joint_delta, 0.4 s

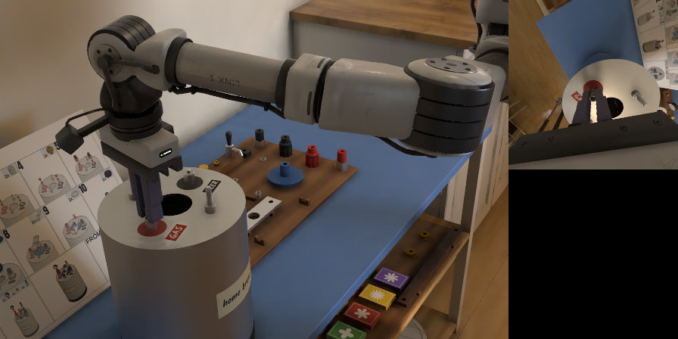R joints -86 100 85 84 81 96 114, 654 393 290, 0 0 -100, 92 -39 0, 11. Torso joints 628. Base. Camera 215 1001 776, 36 -78 -51, -92 -39 -5

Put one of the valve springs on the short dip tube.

R500499501501501499500513 B500500500
